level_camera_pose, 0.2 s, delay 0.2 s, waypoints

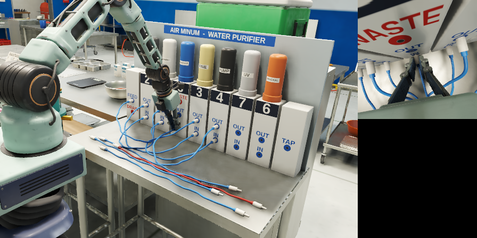R 7 502 1219, 26 90 34, 80 0 -60, 13. Base. Camera 563, 2 36 93, 100 -5 0
R502625555526590534580500440013 B500500500

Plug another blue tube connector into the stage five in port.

R505623559528589536580500440000
